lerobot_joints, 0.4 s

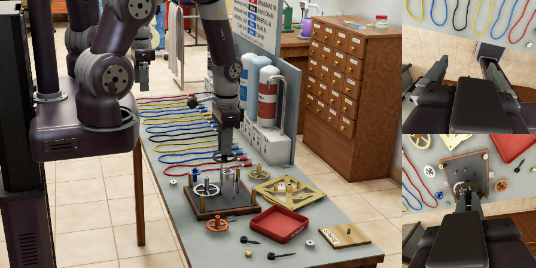R joints -17 25 27 110 1 18 18, 376 -92 169, 0 1 -100, -4 -100 -1, 14. L joints 43 -6 41 121 0 24 -44, 237 356 235, 0 -1 -100, -1 -100 1, 94. Torso joints 782. Base. Camera -47 -1241 711, 27 88 -38, 96 -29 1
{"right_j1.pos": -16.6, "right_j2.pos": 24.9, "right_j3.pos": 27.1, "right_j4.pos": 110.1, "right_j5.pos": 1.1, "right_j6.pos": 17.7, "right_j7.pos": 17.9, "right_grip.pos": 15, "left_j1.pos": 43.3, "left_j2.pos": -5.7, "left_j3.pos": 40.9, "left_j4.pos": 121.2, "left_j5.pos": 0.2, "left_j6.pos": 24.0, "left_j7.pos": -44.0, "left_grip.pos": 100, "t1.pos": 782.0, "forward.pos": 0.0, "left.pos": 0.0, "turn_left.pos": 0.0}

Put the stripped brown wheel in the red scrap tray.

{"right_j1.pos": -4.2, "right_j2.pos": 30.7, "right_j3.pos": 25.7, "right_j4.pos": 103.2, "right_j5.pos": 0.6, "right_j6.pos": 20.5, "right_j7.pos": 6.0, "right_grip.pos": 0, "left_j1.pos": 43.4, "left_j2.pos": -5.8, "left_j3.pos": 40.9, "left_j4.pos": 121.2, "left_j5.pos": 0.2, "left_j6.pos": 23.9, "left_j7.pos": -44.1, "left_grip.pos": 100, "t1.pos": 782.0, "forward.pos": 0.0, "left.pos": 0.1, "turn_left.pos": 0.0}
